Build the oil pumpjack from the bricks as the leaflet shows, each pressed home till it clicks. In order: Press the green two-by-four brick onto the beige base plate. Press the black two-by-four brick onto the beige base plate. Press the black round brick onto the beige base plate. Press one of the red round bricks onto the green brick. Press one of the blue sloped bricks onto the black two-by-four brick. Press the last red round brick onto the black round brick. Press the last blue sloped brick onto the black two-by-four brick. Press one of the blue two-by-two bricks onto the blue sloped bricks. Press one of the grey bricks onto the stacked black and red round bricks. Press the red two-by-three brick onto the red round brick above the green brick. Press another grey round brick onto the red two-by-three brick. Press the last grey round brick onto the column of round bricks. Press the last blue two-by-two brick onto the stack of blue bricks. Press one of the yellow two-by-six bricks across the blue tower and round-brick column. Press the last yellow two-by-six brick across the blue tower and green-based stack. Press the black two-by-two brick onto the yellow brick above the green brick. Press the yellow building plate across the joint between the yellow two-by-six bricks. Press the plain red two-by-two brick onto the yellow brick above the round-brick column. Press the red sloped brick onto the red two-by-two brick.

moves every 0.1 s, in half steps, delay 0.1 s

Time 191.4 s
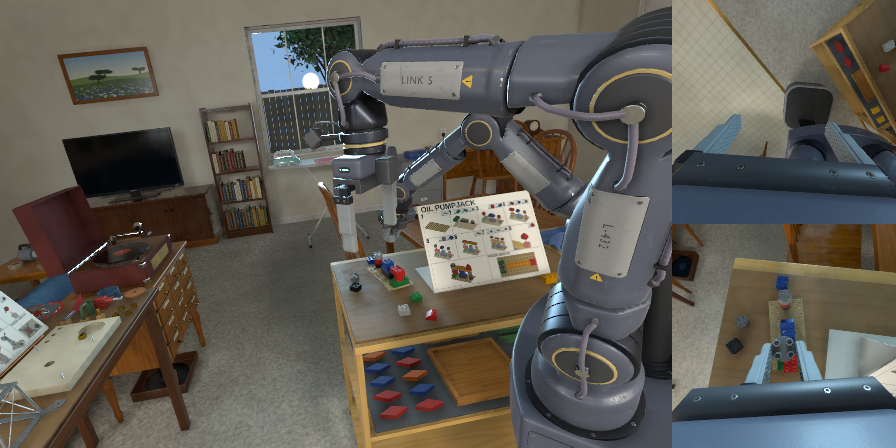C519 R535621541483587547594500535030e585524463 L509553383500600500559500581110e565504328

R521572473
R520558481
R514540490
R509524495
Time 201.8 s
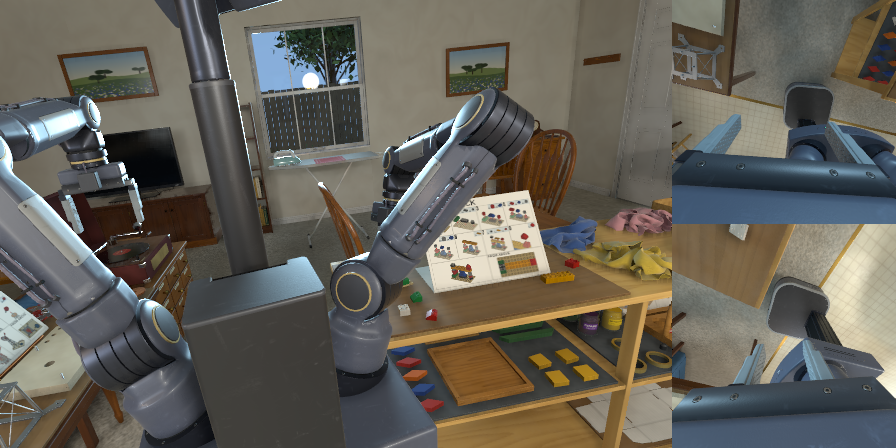C519 R520596453480597484564500423048e558517391 L369553436500600500596500528110e383504358

B527544471
B525541473
B522536476
B520532479
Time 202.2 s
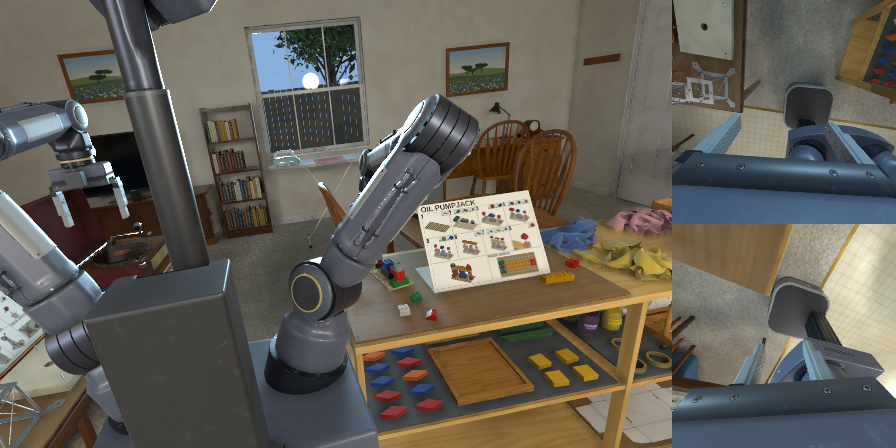C519 R506596453479597485558500418048e537517389 L354553450500600500598500520110e360504371

B517527482
B514523485
B510517488
B508513491
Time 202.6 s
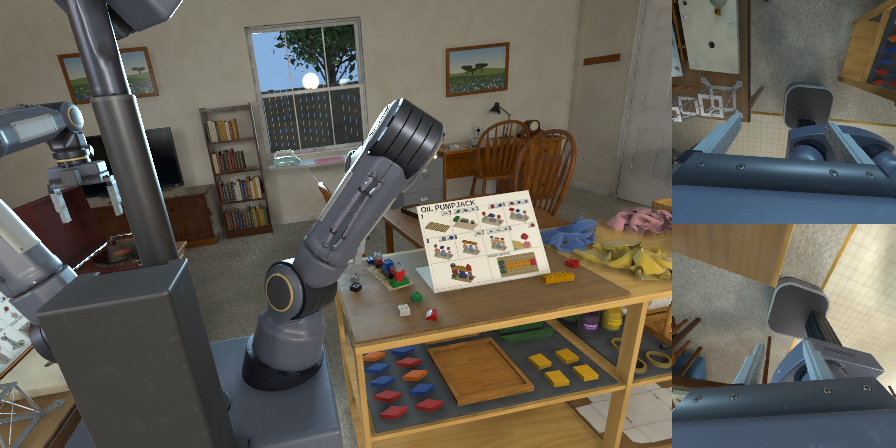C519 R498596454478597486553500415048e524517388 L345553459500600500599500515110e347504380

B505508495
hold
hold
hold
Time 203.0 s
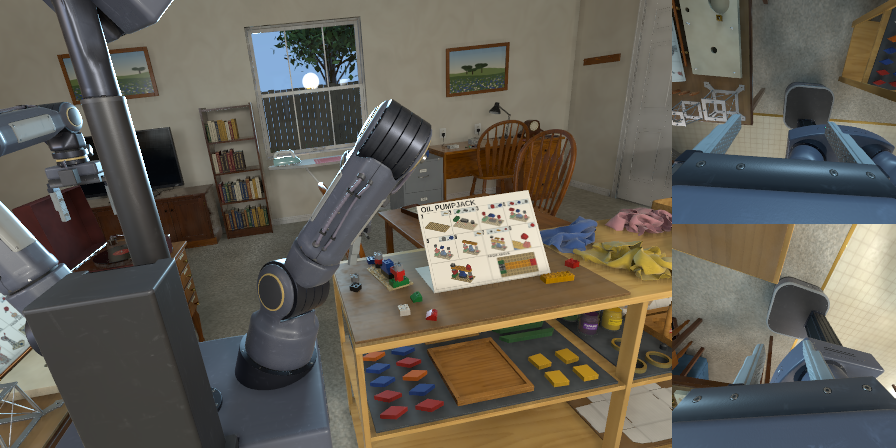C519 R495596455478597487552500415048e520517388 L343553461500600500599500514110e343504383

hold
hold
hold
B504500500
B510500499
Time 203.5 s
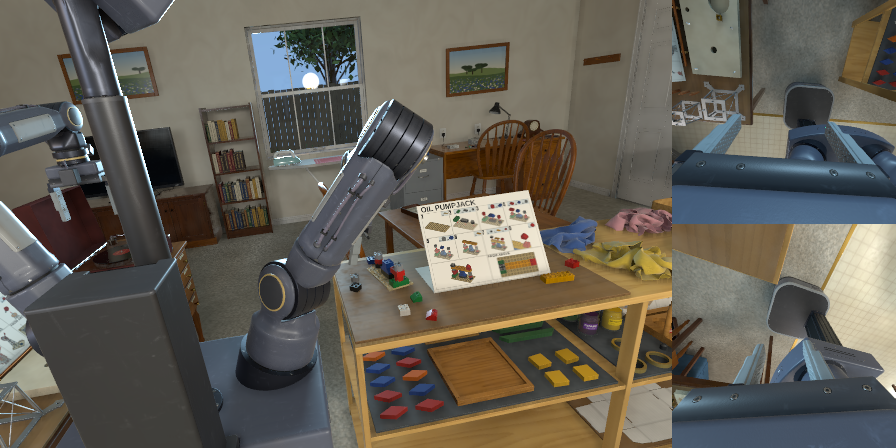C519 R496596454478597487552500415048e520517388 L343553461500600500599500514110e343504383

B518500498
B525500498
B532500498
B538499498
